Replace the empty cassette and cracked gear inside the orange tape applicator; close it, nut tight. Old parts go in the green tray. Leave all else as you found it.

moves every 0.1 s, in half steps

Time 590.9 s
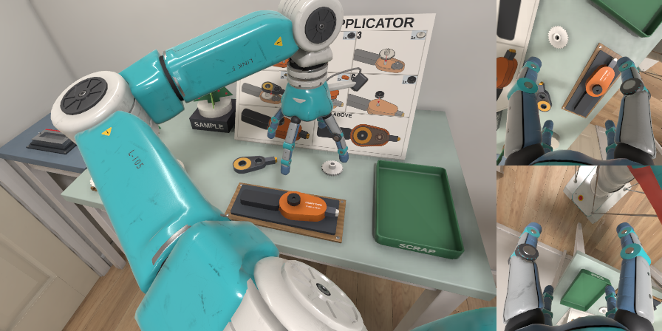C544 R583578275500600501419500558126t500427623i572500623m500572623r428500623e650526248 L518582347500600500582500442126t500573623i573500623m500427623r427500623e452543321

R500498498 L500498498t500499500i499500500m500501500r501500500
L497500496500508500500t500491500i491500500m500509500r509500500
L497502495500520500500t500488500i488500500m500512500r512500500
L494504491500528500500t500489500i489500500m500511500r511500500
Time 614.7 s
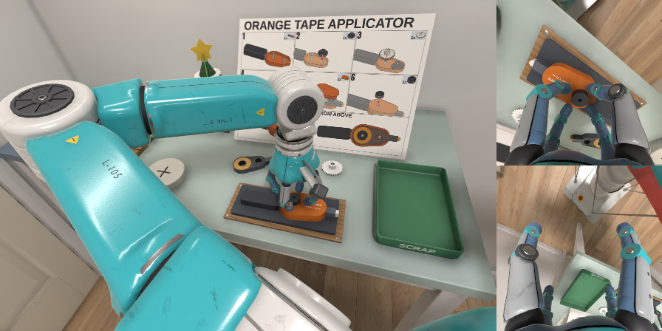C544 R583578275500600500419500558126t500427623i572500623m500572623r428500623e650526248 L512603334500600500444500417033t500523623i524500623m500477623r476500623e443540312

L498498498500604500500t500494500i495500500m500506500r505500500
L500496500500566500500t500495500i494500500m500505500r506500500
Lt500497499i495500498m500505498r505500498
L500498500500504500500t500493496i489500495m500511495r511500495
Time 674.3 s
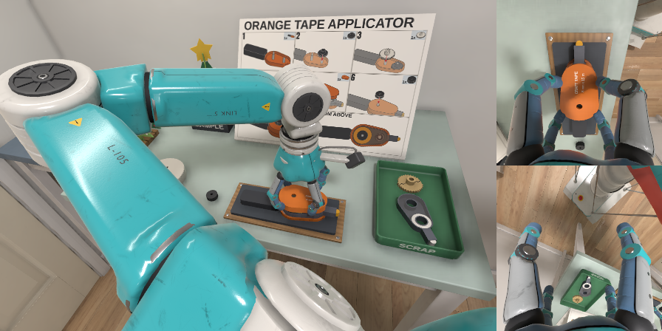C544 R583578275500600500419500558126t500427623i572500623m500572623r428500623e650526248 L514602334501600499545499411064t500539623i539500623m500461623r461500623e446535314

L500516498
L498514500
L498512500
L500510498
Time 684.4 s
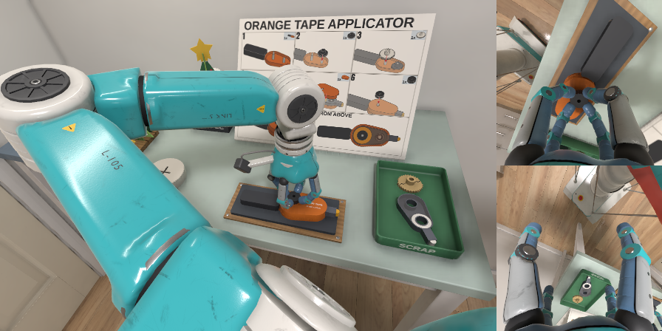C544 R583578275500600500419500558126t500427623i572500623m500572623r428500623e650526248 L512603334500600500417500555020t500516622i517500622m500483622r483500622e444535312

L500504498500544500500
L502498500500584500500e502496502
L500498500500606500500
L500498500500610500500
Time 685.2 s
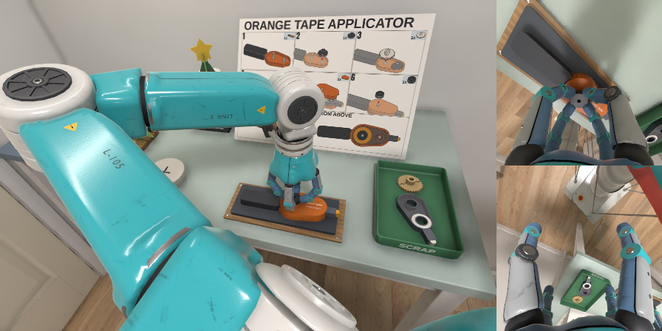C544 R583578275500600500419500558126t500427623i572500623m500572623r428500623e650526248 L512603334500600500543500590020t500516622i517500622m500483622r483500622e444535312

L500498498500610500500
L500498498500608500500
L500498498500608500500
L500498498500608500500
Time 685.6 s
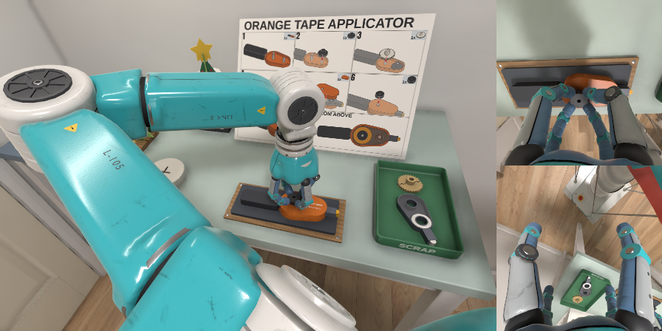C544 R583578275500600500419500558126t500427623i572500623m500572623r428500623e650526248 L512603334500600500595500532020t500516622i517500622m500483622r483500622e444536312

L500498498500610500500
L500498498500610500500
L500498498500608500500t500489495i484501492r516501491
L500498498500608500500
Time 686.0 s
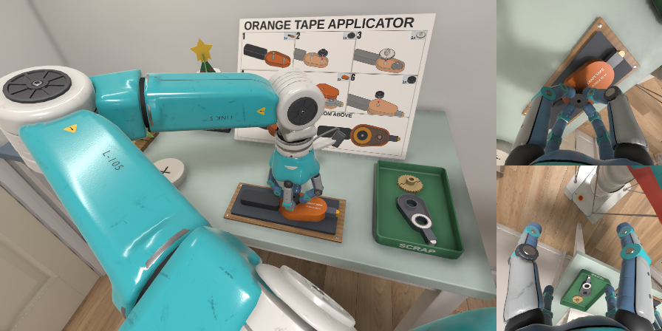C544 R583578275500600500419500558126t500427623i572500623m500572623r428500623e650526248 L512603334500600500589500454020t500516622i517500622m500483622r484500621e444536312

L500498498500610500500
L500498498500610500500
L500498498500608500500
L498498498500608500500
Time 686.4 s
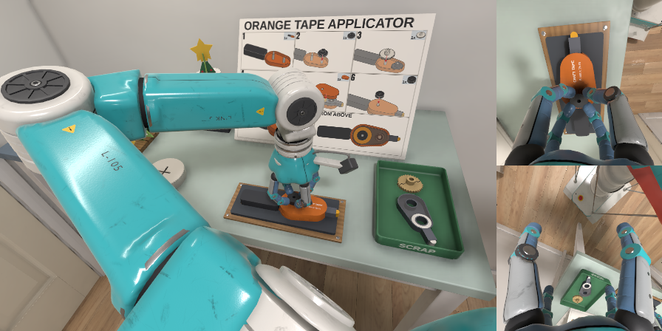C544 R583578275500600500419500558126t500427623i572500623m500572623r428500623e650526248 L512603334501600500528500404020t500516622i517500622m500483622r484500621e444536312

L498498498500608502500
L500498498500608502500
L500498500498610500500
L500498500498610500500
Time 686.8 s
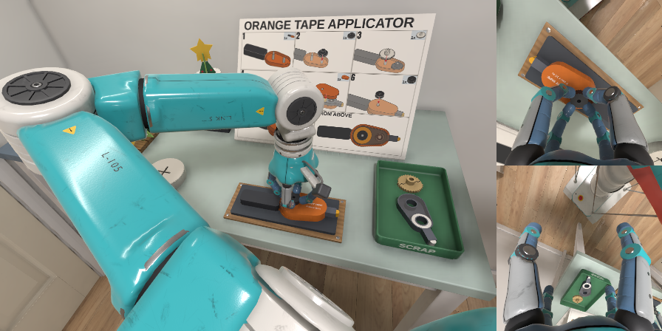C544 R583578275500600500419500558126t500427623i572500623m500572623r428500623e650526248 L512603334500600500459500409020t500516622i517500622m500483622r483500621e444536312

L500498500500610500500
L500498498500602500500
L498498498500564500500
hold
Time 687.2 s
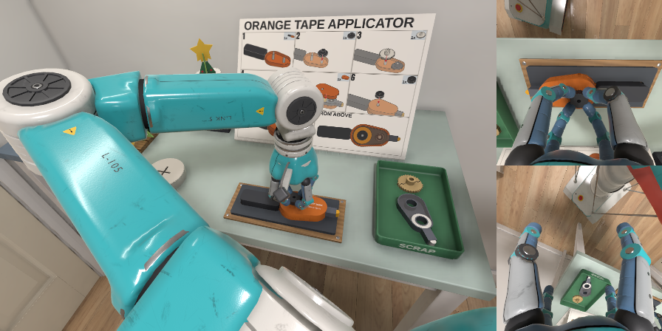C544 R583578275500600500419500558126t500427623i572500623m500572623r428500623e650526248 L512603334500600500410500456020t500516622i517500622m500483622r483500621e444536312

hold
hold
Lt500495497i492500496m500509496r509500496
L500498498500490500500t500501500i499500500m500501500r501500500
L500498498500452500500t500502500i501500500m500499500r499500500
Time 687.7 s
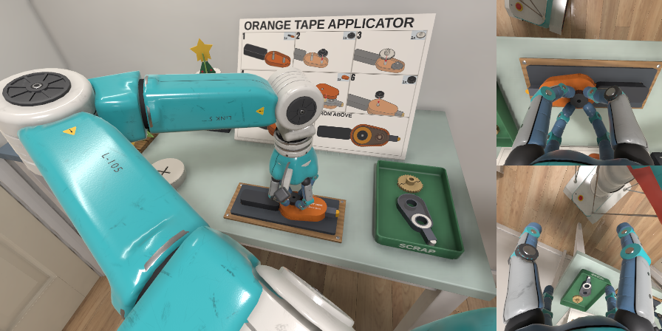C544 R583578275500600500419500558126t500427623i572500623m500572623r428500623e650526248 L512603334500600500414500449022t500518622i518500622m500482622r482500622e444536312

L500498498502412500500t500502500i503500500m500497500r498500500
L500498500502392500500t500503500i504500500m500496500r497500500
L500498500500388500500
L500498500500386500500i501500500m500499500r498500500e502494502
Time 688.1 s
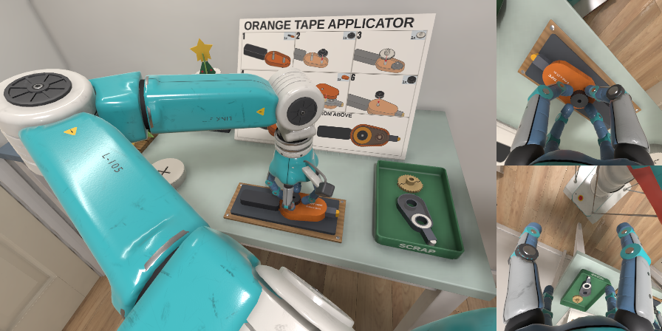C544 R583578275500600500419500558126t500427623i572500623m500572623r428500623e650526248 L512604334500600500465500406028t500520622i521500622m500479622r480500622e444537312

L500498498500386500500t500503500i502500500m500499500r498500500
L500496498502388500500i502500501m500498501r498500501
L500498498502388500500r498500501
L500496500500388498500t500501501i502500501r498500501
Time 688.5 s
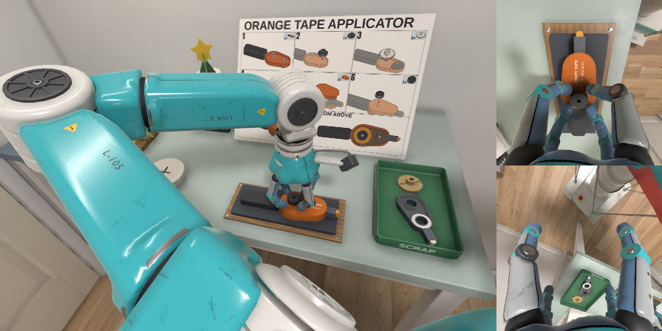C544 R583578275500600500419500558126t500427623i572500623m500572623r428500623e650526248 L512604334500600500554500416033t500523623i523500623m500477623r477500623e444536312

L500496500500388498500
L500498500500388500500m500499500
L500498498500390500500r499500500
L500498498502388500500
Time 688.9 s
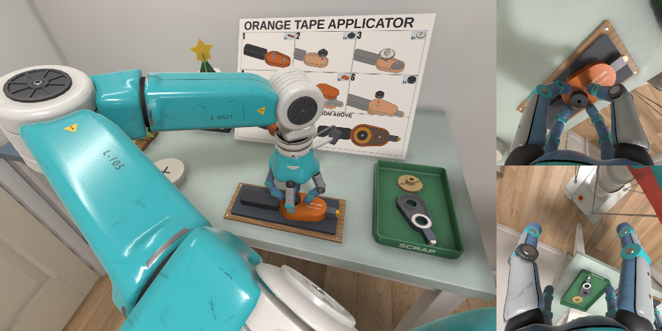C544 R583578275500600500419500558126t500427623i572500623m500572623r428500623e650526248 L512604334500600500596500473034t500524623i524500623m500476623r476500623e444536312

L500496498502388500500
L500498498500388500500
L498498500500388500500
L498498500500388500500
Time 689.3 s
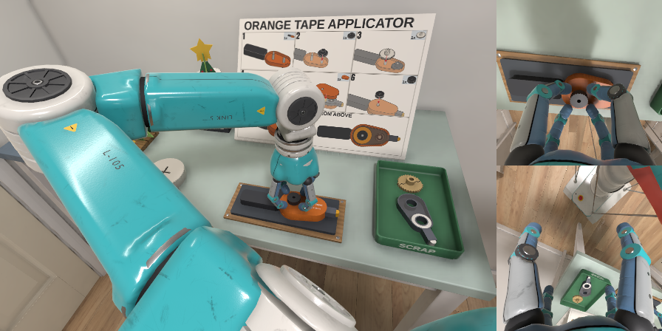C544 R583578275500600500419500558126t500427623i572500623m500572623r428500623e650526248 L512604334500600500579500562034t500524623i524500623m500476623r476500623e444536312

L500496498500388500500
L500496498500388500500
L500498498502388500500t500501500
L500498500502390500500
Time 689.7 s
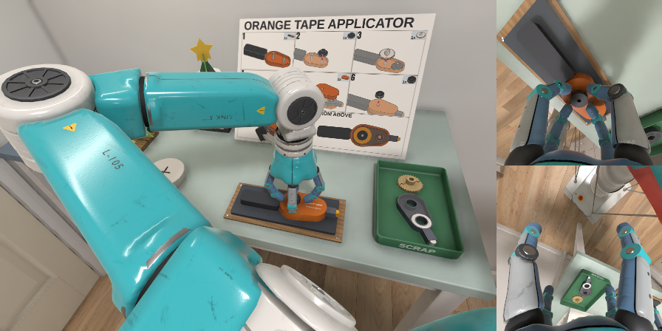C544 R583578275500600500419500558126t500427623i572500623m500572623r428500623e650526248 L512603334500600500508500600035t500524623i524500623m500476623r476500623e444535312

L500498498500390500500
L500498500500388500500
L500498500500388500500
L500496498500388500500
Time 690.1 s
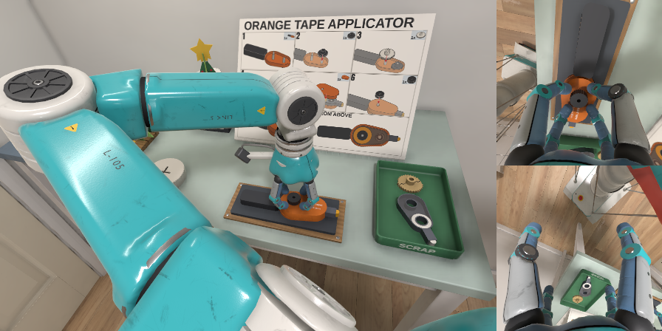C544 R583578275500600500419500558126t500427623i572500623m500572623r428500623e650526248 L512603334500600500432500573035t500525623i524500623m500476623r476500623e444536312

L500496498500388500500t500495500i496500500m500504500r504500500
L498498498502388500500t500494500i495500500m500505500r505500500
L498498500502396500500t500494500i495500500m500505500r505500500
L500498498500434500500t500495500i495500500m500505500r505500500
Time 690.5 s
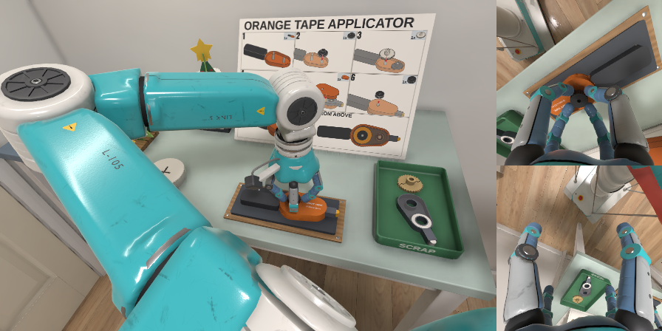C544 R583578275500600500419500558126t500427623i572500623m500572623r428500623e650526248 L511603334500600500400500506025t500519624i520500623m500480623r480500623e444535312

L500498498500474500500t500498499i497500499m500503499r502500499
Lt500492496i489500495m500510495r510500495
Lt500487493i483500491m500517491r517500491
L500496500500508500500t500486492i481500489m500519489r519500490
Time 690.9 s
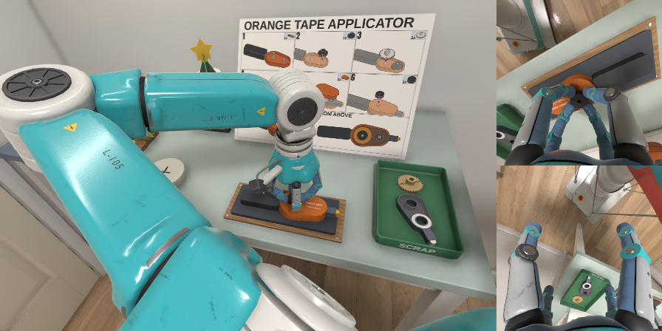C544 R583578275500600500419500558126t500427623i572500623m500572623r428500623e650526248 L512604334500600500400500501020t500517623i517500622m500483622r483500622e444535312

L500496500500548500500i481500489
L500496500500588500500t500486493m500519490r519500490
L500496498500608500500i481500490
L500496498500612500500i480500489m500520489r519500489
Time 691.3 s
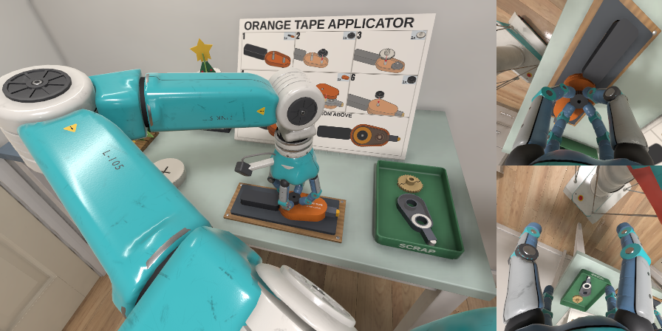C544 R583578275500600500419500558126t500427623i572500623m500572623r428500623e650526248 L512604334500600500420500560020t500516622i517500622m500483622r483500622e444536312

L500496498498614500500t500485492r520500489
L500496498498612500500m500521489
L500496498500612500500i479500488m500521488
L500496498500614500500r521500488
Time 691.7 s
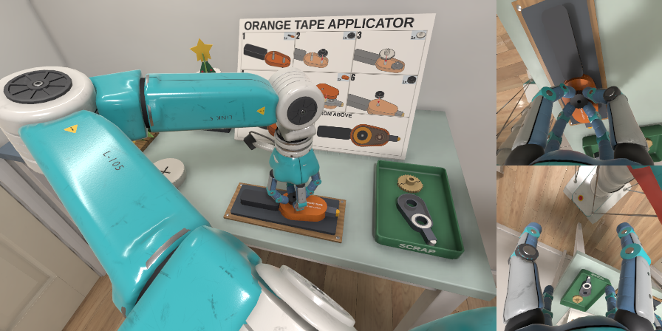C544 R583578275500600500419500558126t500427623i572500623m500572623r428500623e650526248 L512604334500600500491500600020t500516622i517500622m500483622r483500622e444536312

L500496498500612500500e502494500
L500496498500612500500
L500496498500612500500
L500496498500614500500
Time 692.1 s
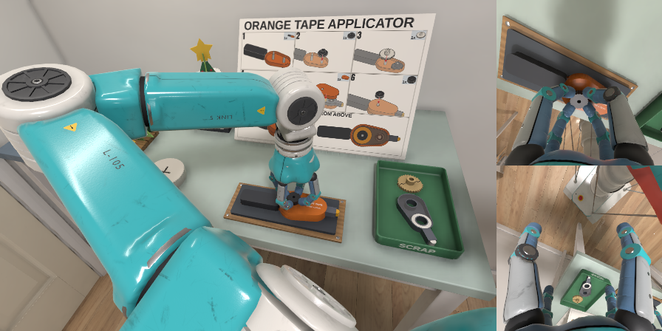C544 R583578275500600500419500558126t500427623i572500623m500572623r428500623e650526248 L512604334500600500568500573020t500516622i517500622m500483622r483500622e444535312

L500496498500612500500
L500496498500612500500
L500498498500612500500
L500498498500612500500
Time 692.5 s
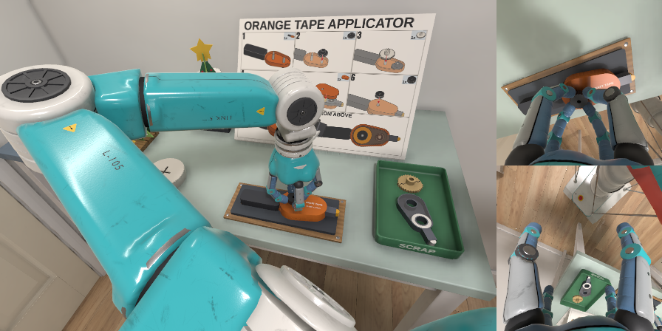C544 R583578275500600500419500558126t500427623i572500623m500572623r428500623e650526248 L512604334500600500600500499020t500516622i517500622m500483622r483500622e444535312

L500496498500614500500
L500496498500612502500
L500496500500612502500
L500496500498612500500
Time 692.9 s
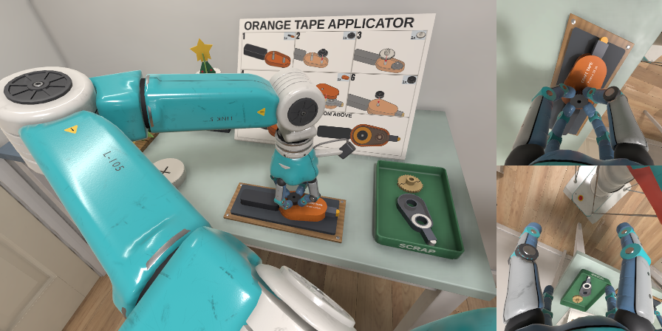C544 R583578275500600500419500558126t500427623i572500623m500572623r428500623e650526248 L512604334500600500574500433020t500516622i517500622m500483622r483500622e444536312

L498496500498612500500
L498496498500612500500
L500496498500612500500
L500496498500612500500
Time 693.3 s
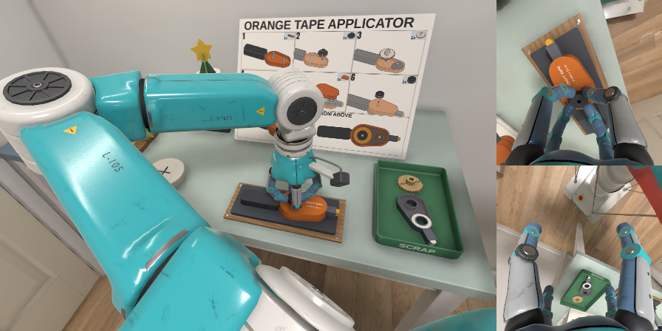C544 R583578275500600500419500558126t500427623i572500623m500572623r428500623e650526248 L512604334500600500490500400020t500516622i517500622m500483622r483500622e444536312

L500498500500612500500
L500496500500614500500
L500496498500614500500
L500496498500604500500t500488494i484500492m500516492r516500492
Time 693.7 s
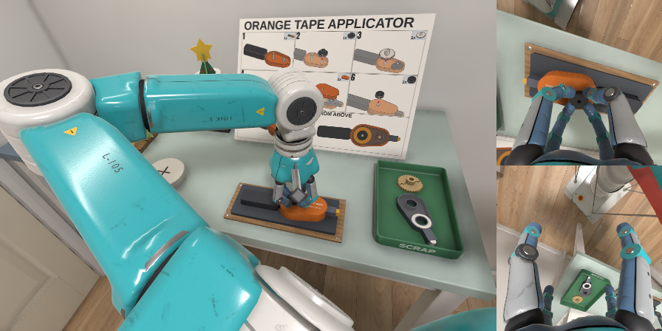C544 R583578275500600500419500558126t500427623i572500623m500572623r428500623e650526248 L512604334500600500426500432020t500516622i517500622m500483622r483500622e444537312

L500496498500564500500t500496498i494500498m500506498r506500498
L500496498500514500500t500501500i501500500m500499500r499500500
L500496498500456500500t500502500i502500500m500498500r498500500
L500498498500412500500t500503500i503500500m500497500r497500500
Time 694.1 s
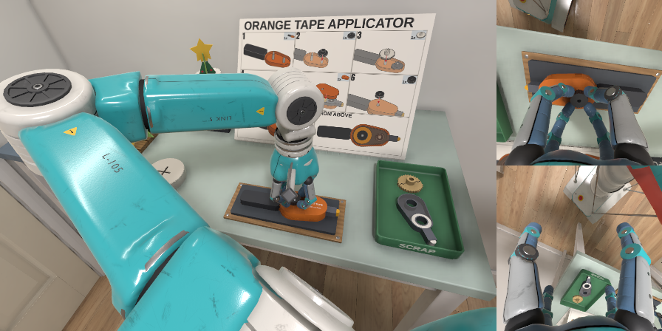C544 R583578275500600500419500558126t500427623i572500623m500572623r428500623e650526248 L512603334500600500423500436024t500519623i519500623m500481623r481500623e444537312

L500498498500392500500t500504500i504500500m500497500r497500500
L500498500500388500500e502496502
L498498500500386500500t500503500m500498500r498500500
L498496500502388500500i502500500m500498500r498500500
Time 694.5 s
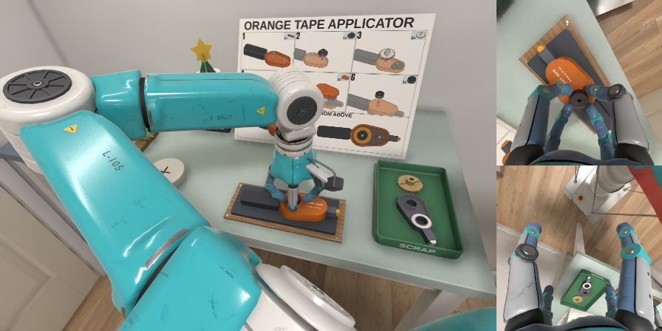C544 R583578275500600500419500558126t500427623i572500623m500572623r428500623e650526247 L512604334500600500494500400031t500523623i522500623m500478623r478500623e444536312

L500498498502388500500r498500500
L500498498500388500500t500501500m500498500
L500498498500388500500i501500500
L500496498500386500500
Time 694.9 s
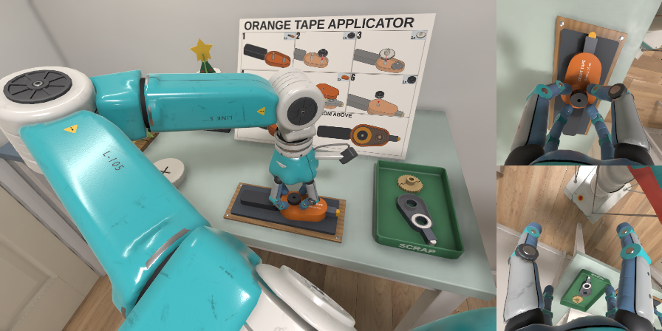C544 R583578275500600500419500558126t500427623i572500623m500572623r428500623e650526248 L512604334500600500570500428034t500524623i523500623m500476623r477500623e444536312

L500496498502388500500
L500498500502388500500r499500500
L500498500500390500500
L500498500500388500500
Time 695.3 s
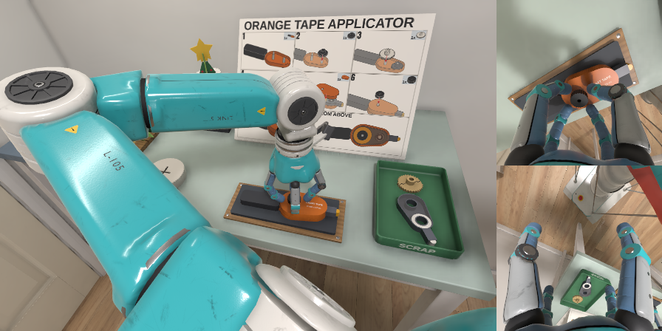C544 R583578275500600500419500558126t500427623i572500623m500572623r428500623e650526248 L512604334500600500600500503034t500524623i524500623m500476623r476500623e444536312

L500498498502388500500
L498498498502386500500
L498496498500386500500
L500496498500388500500
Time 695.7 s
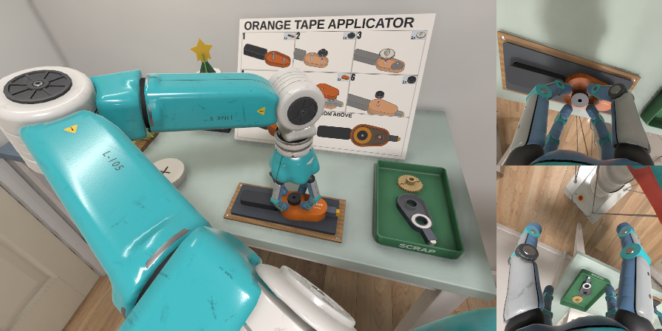C544 R583578275500600500419500558126t500427623i572500623m500572623r428500623e650526248 L512603334500600500564500576034t500524623i524500623m500476623r476500623e444536312

L500498500502388500500
L500498500502390500500
L500498498500388500500
L500498498500388498500
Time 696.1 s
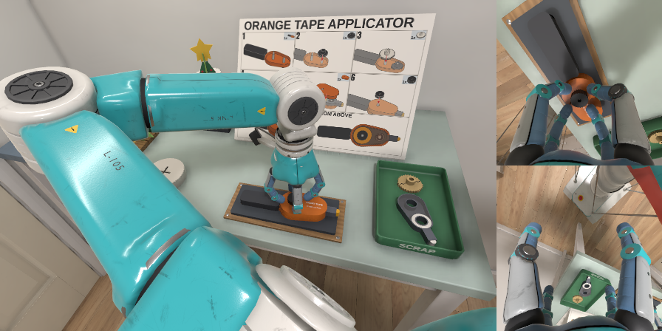C544 R583578275500600500419500558126t500427623i572500623m500572623r428500623e650526248 L512604334500600500488500599034t500524623i524500623m500476623r476500623e444536312

L500498498500388500500
L498498498500388500500
L500498500502388500500
L500496500502388500500t500497500i497500500m500503500r503500500
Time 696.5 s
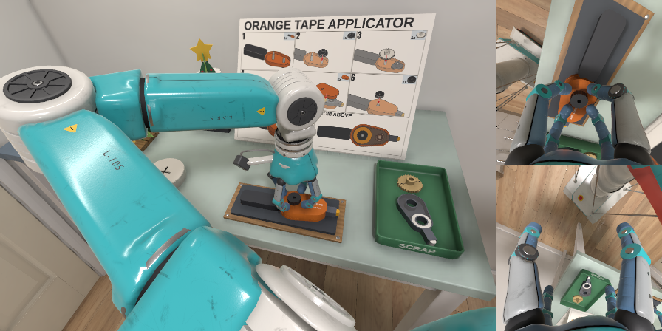C544 R583578275500600500419500558126t500427623i572500623m500572623r428500623e650526248 L512604334500600500425500566034t500524623i524500623m500476623r476500623e444536312

L500496498500388500500t500496500i496500500m500504500r504500500
L500498498500394500500t500496500
L500498498500434500500t500496500i496500500m500504500r504500500
L500498498500476500500t500496500i496500500m500504500r504500500
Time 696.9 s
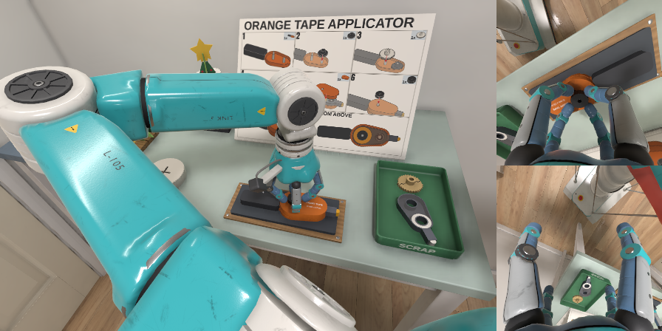C544 R583578275500600500419500558126t500427623i572500623m500572623r428500623e650526248 L512604334500600500400500502025t500519623i519500623m500480623r480500623e444536312

Li496500500m500504500r504500500
Lt500498499i497500499m500503499r503500499
L500498500500508498500t500494497i491500496m500509496r509500496
L500498500500546500500t500489494i485500492m500515492r515500492
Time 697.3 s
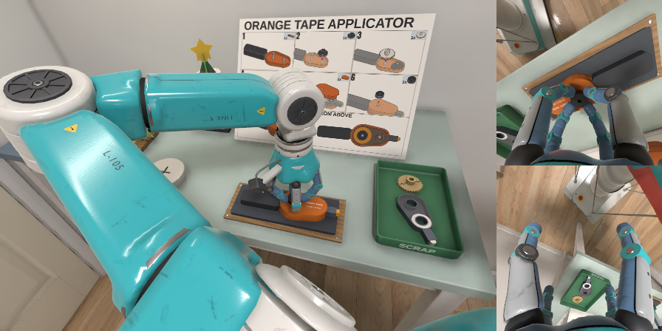C544 R583578275500600500419500558126t500427623i572500623m500572623r428500623e650526248 L512604334500600500400500507021t500517623i517500623m500482623r482500623e444536312

L498496498500588500500t500488494i484500491m500516491r517500491e504490499
L500496498500608500500i485500492r516500492
L500496500500612500500t500490495i486500493m500514493r514500493
L500498498500612500500
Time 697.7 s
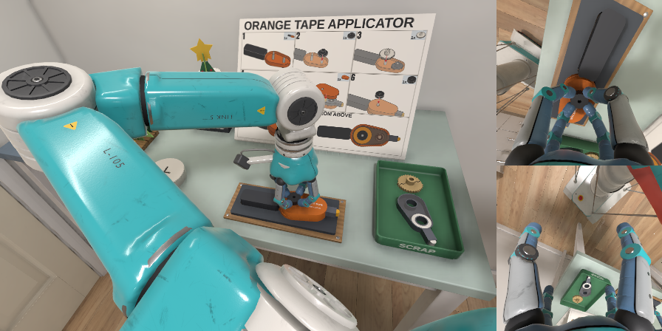C544 R583578275500600500419500558126t500427623i572500623m500572623r428500623e650526248 L512604334500600500435500576020t500517622i516500622m500483622r483500622e444535312

L500496498500614500500
L500496498500612500500
L500496498500614500500
L500496498500614500500
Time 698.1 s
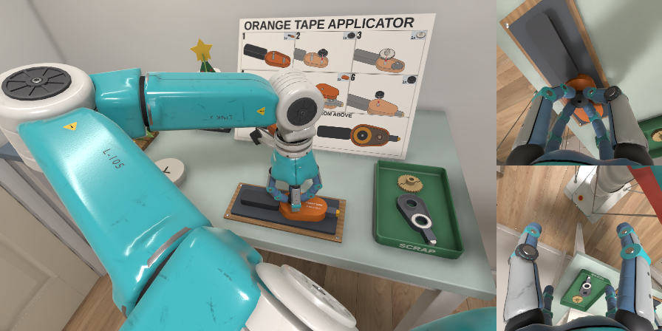C544 R583578275500600500419500558126t500427623i572500623m500572623r428500623e650526248 L512604334500600500512500599020t500517622i516500622m500483622r483500622e444535312

L500496498500612500500
L500496498500612500500
L500496498500612500500
L500496498500614500500
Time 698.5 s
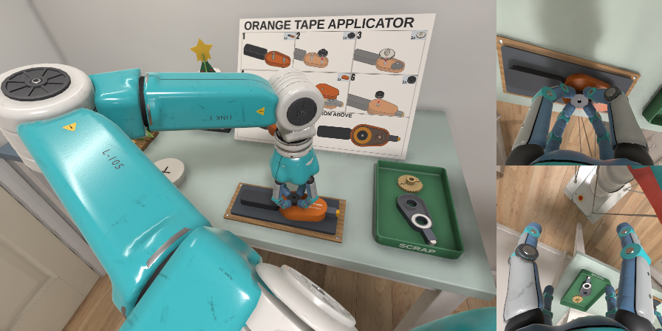C544 R583578275500600500419500558126t500427623i572500623m500572623r428500623e650526248 L512604334500600500581500558020t500517622i516500622m500483622r483500622e444535312

L500496498500612500500
L500496498500612500500
L500496500500614502500
L500498500500612502500
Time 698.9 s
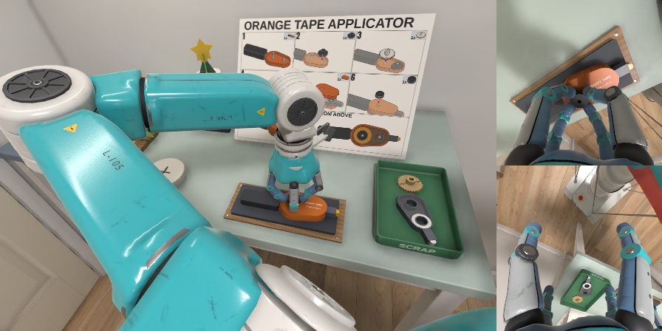C544 R583578275500600500419500558126t500427623i572500623m500572623r428500623e650526248 L512604334500600500598500479020t500517622i516500622m500483622r483500622e444536312

L500496498500612500500
L500496498498612500500
L500496498500614500500
L500498500500614500500
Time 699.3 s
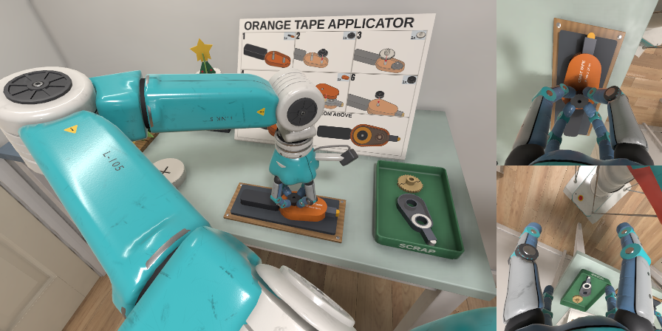C544 R583578275500600500419500558126t500427623i572500623m500572623r428500623e650526248 L512604334500600500550500413020t500517622i516500622m500483622r483500622e444536312

L498496498500614500500
L500496498500612500500
L500496498500612500500
L500496500500612502500
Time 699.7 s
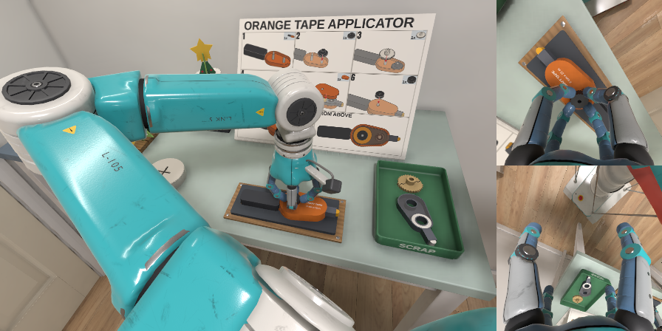C544 R583578275500600500419500558126t500427623i572500623m500572623r428500623e650526248 L512604334500600500470500405020t500517622i516500622m500483622r483500622e444536312

L500496500500612502500
L500496500500614500500
L498498498500604500500t500492496i490501495m500511495r511501495
L498496498500564500500t500497499i496500499m500504499r504500499
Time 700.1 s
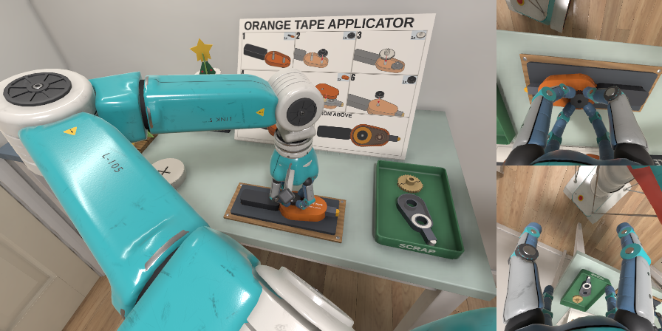C544 R583578275500600500419500558126t500427623i572500623m500572623r428500623e650526248 L512604334500600500412500453021t500517622i517500622m500483622r483500622e444537312

L500496498500514500500t500501500i501500500m500499500r499500500
L500496500500456500500t500502500i502500500m500498500r498500500
L500498498500412500500t500503500i503500500m500497500r497500500
L500498498500392500500t500503500i503500500m500497500r497500500
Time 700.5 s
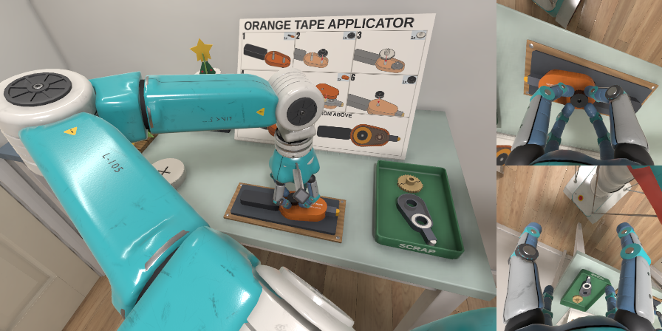C544 R583578275500600500419500558126t500427623i572500623m500572623r428500623e650526248 L512604334500600500437500422026t500520623i519500622m500480623r480500623e444537312

L500498498500388500500
L500498500500388500500t500502500i502500500
L498498500500386500500t500502500i503500500m500498500r498500500
L498496498502388500500t500502500e502490498
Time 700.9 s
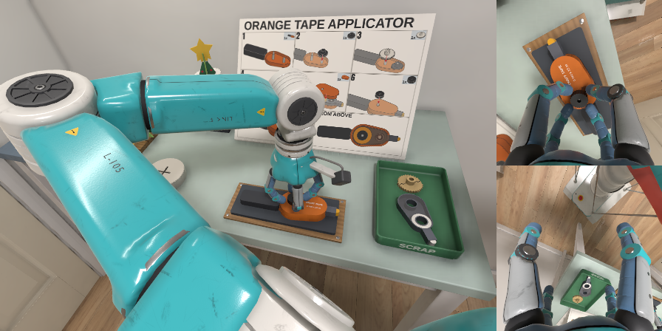C544 R583578275500600500419500558126t500427623i572500623m500572623r428500623e650526248 L512604334500600500516500401031t500522623i522500623m500478623r477500623e444537312

L500496498502388500500m500498500
L500498498500390500500t500501500
L500498498500388498500r499500500
L500498498500386500500
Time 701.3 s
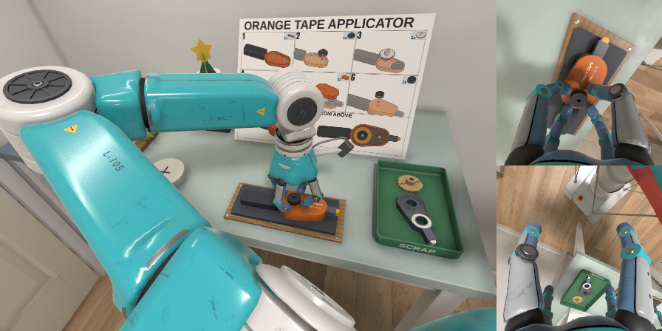C544 R583578275500600500419500558126t500427623i572500623m500572623r428500623e650526248 L512604334500600500577500436034t500524623i523500623m500476623r477500623e444536312

L500498498500388500500
L500498500502388500500
L498498500502388500500
L500496498500388500500
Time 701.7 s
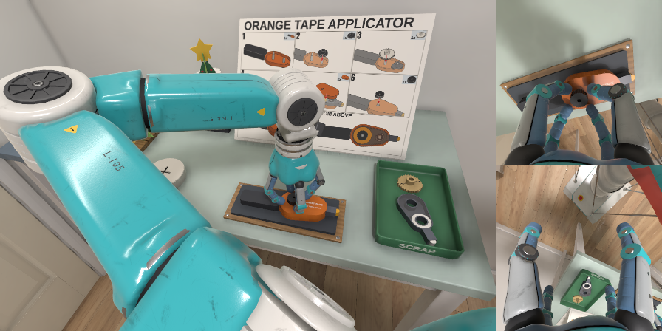C544 R583578275500600500419500558126t500427623i572500623m500572623r428500623e650526248 L512604334500600500597500524034t500524623i523500623m500476623r476500623e444536312

L500498498500388500500
L500498500502388500500
L500498498502388500500
L500496498500388500500
